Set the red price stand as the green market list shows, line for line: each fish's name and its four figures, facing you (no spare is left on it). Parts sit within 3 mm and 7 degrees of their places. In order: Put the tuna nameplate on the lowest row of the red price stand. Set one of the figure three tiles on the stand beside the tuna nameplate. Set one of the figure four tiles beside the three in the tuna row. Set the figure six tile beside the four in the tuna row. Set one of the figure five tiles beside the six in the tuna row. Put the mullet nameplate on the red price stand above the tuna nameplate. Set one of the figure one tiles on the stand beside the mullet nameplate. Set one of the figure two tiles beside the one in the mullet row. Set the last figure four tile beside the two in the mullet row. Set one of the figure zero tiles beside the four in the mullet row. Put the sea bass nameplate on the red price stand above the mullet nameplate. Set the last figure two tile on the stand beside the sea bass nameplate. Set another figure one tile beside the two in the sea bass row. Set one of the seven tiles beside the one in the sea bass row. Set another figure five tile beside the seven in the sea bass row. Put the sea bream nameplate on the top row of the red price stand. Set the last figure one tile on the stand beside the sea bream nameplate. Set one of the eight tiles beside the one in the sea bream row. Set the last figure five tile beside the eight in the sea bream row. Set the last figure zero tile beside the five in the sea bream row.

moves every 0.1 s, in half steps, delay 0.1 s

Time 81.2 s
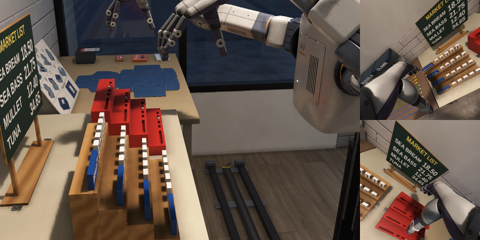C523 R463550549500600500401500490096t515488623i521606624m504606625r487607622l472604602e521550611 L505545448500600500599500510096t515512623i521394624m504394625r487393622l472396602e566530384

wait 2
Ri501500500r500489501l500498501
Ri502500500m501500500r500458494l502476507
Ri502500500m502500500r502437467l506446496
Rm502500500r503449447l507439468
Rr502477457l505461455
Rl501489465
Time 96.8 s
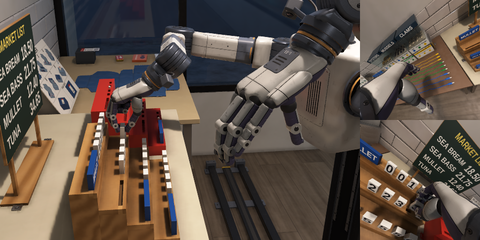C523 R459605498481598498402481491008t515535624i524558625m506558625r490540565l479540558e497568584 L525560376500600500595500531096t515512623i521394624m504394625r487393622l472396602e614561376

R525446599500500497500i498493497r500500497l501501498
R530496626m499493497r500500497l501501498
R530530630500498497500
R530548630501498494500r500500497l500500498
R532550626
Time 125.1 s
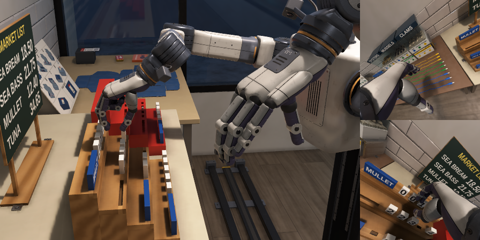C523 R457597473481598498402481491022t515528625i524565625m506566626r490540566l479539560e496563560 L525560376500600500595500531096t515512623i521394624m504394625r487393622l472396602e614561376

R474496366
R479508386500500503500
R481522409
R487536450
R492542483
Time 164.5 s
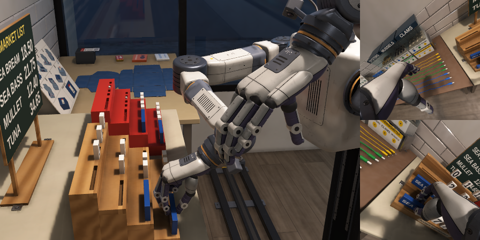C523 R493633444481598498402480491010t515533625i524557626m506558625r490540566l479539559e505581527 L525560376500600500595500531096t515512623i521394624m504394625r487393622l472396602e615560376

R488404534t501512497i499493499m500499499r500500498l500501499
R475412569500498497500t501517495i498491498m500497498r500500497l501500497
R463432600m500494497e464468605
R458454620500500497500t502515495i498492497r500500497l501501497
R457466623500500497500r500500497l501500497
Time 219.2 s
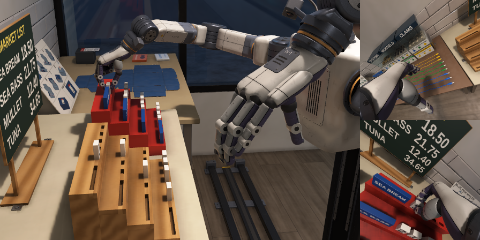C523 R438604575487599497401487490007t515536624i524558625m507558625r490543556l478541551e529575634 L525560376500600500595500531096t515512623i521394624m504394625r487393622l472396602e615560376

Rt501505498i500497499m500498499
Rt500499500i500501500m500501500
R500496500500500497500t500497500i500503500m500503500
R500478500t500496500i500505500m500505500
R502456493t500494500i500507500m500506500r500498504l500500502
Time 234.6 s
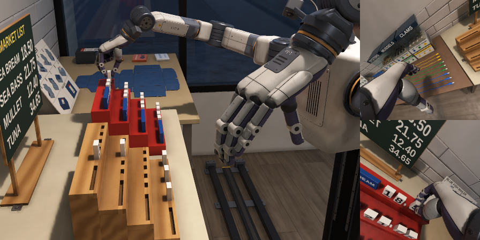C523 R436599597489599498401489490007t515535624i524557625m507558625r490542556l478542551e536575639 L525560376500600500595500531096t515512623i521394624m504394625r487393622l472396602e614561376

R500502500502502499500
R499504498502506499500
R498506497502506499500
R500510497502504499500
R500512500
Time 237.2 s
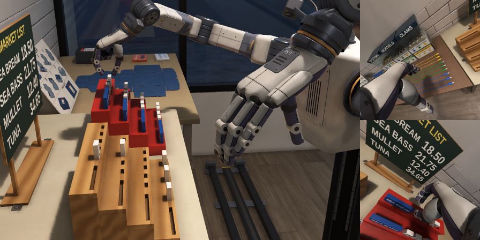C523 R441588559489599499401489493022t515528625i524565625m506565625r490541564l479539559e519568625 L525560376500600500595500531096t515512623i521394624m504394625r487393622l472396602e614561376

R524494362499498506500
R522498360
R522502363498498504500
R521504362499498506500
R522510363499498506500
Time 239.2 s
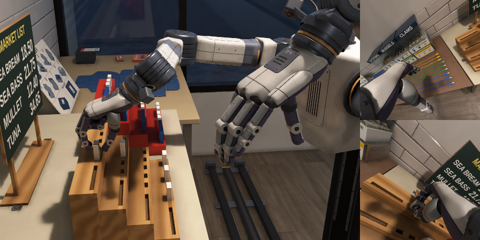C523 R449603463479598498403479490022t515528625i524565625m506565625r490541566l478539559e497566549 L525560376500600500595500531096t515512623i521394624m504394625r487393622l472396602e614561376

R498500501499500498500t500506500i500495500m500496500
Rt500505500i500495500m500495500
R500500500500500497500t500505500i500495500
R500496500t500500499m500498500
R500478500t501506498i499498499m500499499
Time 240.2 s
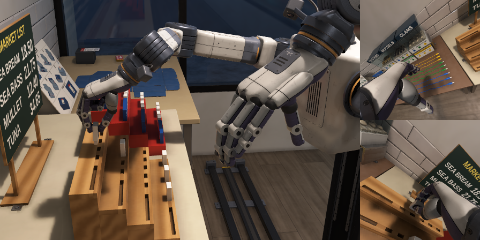C523 R448592471481598498402481490007t515537624i523559625m506559625r490541563l479539557e497561556 L525560376500600500595500531096t515512623i521394624m504394625r487393622l472396602e614561376

R487462632r500500497l500500498
R486466631500500497500
R487466632500500497500r500501497l500500498
R487470635501500494500
R487474635r500501498l500501498
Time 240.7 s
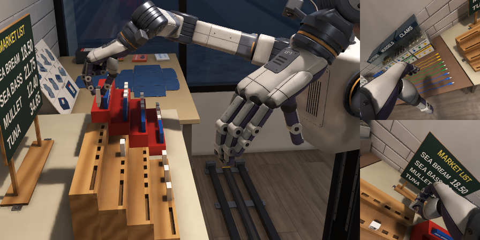C523 R445582504482598498402482490007t515536624i524558625m506559625r490541559l479539554e500558586 L525560376500600500595500531096t515512623i521394624m504394625r487393622l472396602e614561376

R486478634500502497500
R486482634502502496500
R485486636501500494500t501514496r500501499l500501499
R487488635
R487492635500500497500
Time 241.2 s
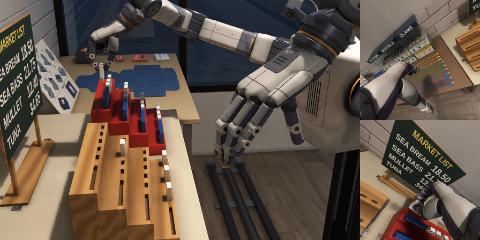C523 R441576539486599498401486491007t515536624i524558625m506559625r490542557l478541552e510561611 L525560376500600500595500531096t515512623i521394624m504394625r487393622l472396602e614561376

R486496638502500496500
R484498638
R484504635500500497500
R487506635
R488514634500502497500
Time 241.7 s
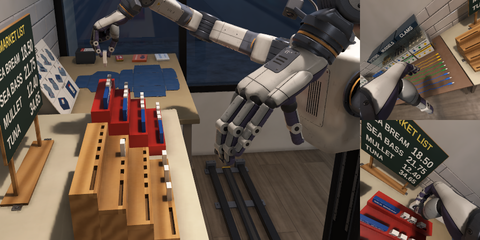C523 R438575574489599499401488490007t514536625i524558625m506559625r490542557l478541552e523566628 L525560376500600500595500531096t515512623i521394624m504394625r487393622l472396602e614561376

R487524632
R489552611
R491576584
R495588546
R498582517
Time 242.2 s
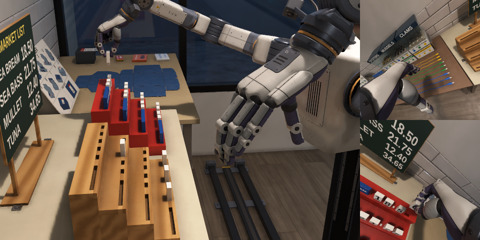C523 R435585604490599499401490491007t514536625i524558625m506559625r490542557l478541552e534572637 L525560376500600500595500531096t515512623i521394624m504394625r487393622l472396602e614561376

R500562500
R500542500500500500500
R500518500
R500506500
Rt502515495i499494499r499501499l500501499
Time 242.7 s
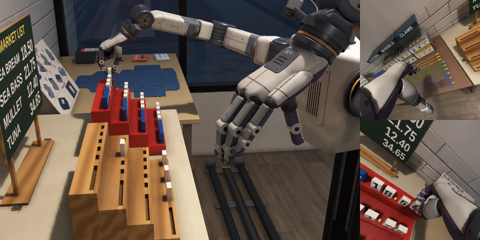C523 R435600606490599499401490491007t514536625i524558625m506559625r490542557l478541552e538575640 L525560376500600500595500531096t515512623i521394624m504394625r487393622l472396602e614561376

hold
hold
R500500500500500497500
R500502500502502496500
R500506500502504496500
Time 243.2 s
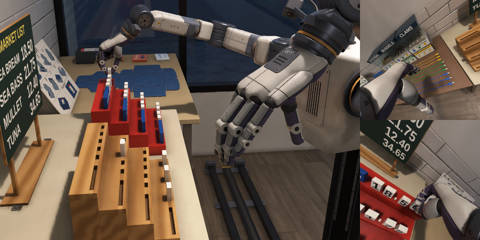C523 R435600606491600499401491491007t515536625i524558626m506559625r489543556l478542551e537575640 L525560376500600500595500531096t515512623i521394624m504394625r487393622l472396602e614561376

R500510500
R500512500
R500512500
R500512500
R500512500
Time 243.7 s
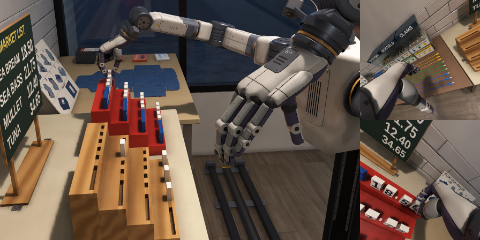C523 R435602606492600500401492493007t515536625i524558626m506559625r489543556l478542551e537575640 L525560376500600500595500531096t515512623i521394624m504394625r487393622l472396602e614561376

R500510500
hold
hold
Rt501509497i499496498m500497499
R498502501t500501500i500499500m500499500
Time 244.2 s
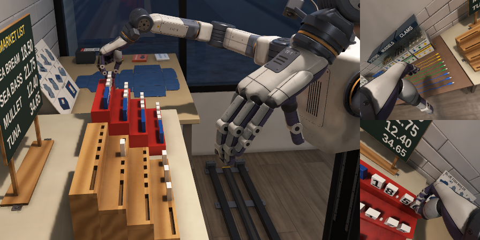C523 R435603606492600500401492493007t515536625i524558626m506559625r489543556l478542551e537576640 L525560376500600500595500531096t515512623i521394624m504394625r487393622l472396602e614561376

R498502501499500498500t500498500i500502500m500502500
R500498500t500496500i500504500m500504500
R500480500t500492500i500508500m500508500r500499501l500499501
R503456500t501480499i500519499m500519500r500499502l501498505e496484495
R521428502t501484500i500516500m500514501r500498506l501499503
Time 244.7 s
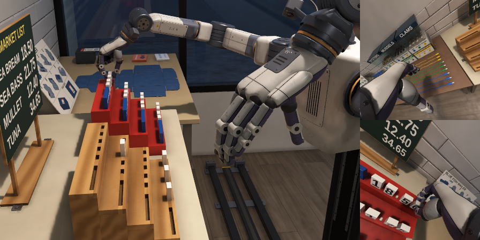C523 R435602607493600499401493493016t514532625i524563626m506563625r490543556l478542551e537576640 L525560376500600500595500531096t515512623i521394624m504394625r487393622l472396602e614561376

R546412505m500509500r500499504l501498505
R577420509t500497500i500502500r500499506l500500503
R600442513r500499505
R614464514500498500500l500500502
R618474514
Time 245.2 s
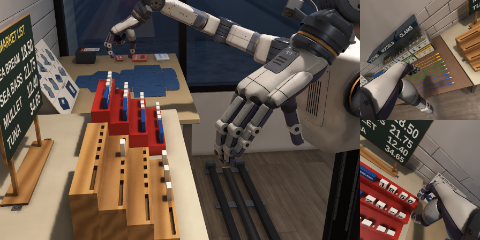C523 R449584608492600499401492493047t515516625i524578625m507578625r490540564l478540557e544574643 L525560376500600500595500531096t515512623i521394624m504394625r487393622l472396602e615561376

R621484514r500500501
R618490514500498500500l501500501
R610494513e579530515
R594496512e566530511
R569498508499498498500l500499501
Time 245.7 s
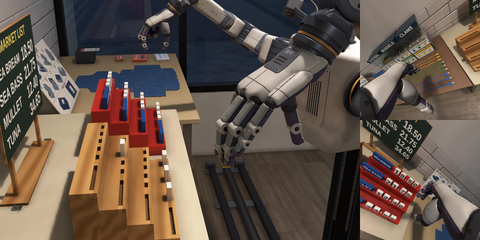C523 R478580611491600500401491491047t515516625i524577625m507578625r490540566l478540559e565580650 L525560376500600500595500531096t515512623i521394624m504394625r487393622l472396602e615561376

R546502505
R521502502
R507500500
hold
hold
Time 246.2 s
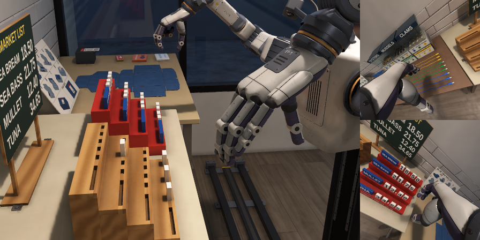C523 R489580613491600499401491491047t515516625i524577625m507578625r490540566l478539560e573583651 L525560376500600500595500531096t515512623i521394624m504394625r487393622l472396602e615561376

hold
hold
hold
hold
hold
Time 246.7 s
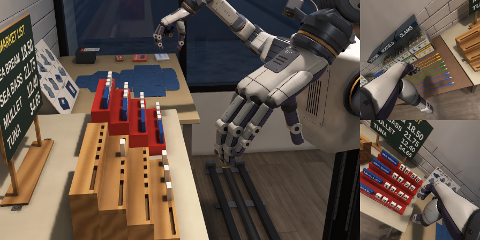C523 R489580613492600499401492491047t515516625i524577625m507578625r490540566l478539560e573583651 L525560376500600500595500531096t515512623i521394624m504394625r487393622l472396602e615561376

hold
hold
hold
hold
hold
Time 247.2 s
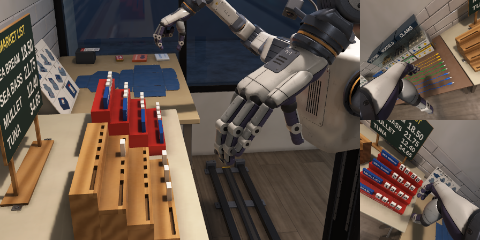C523 R489580613492600499401492491047t515516625i524577625m507578625r490540566l478539560e573583651 L525560376500600500595500531096t515512623i521394624m504394625r487393622l472396602e615561376

done
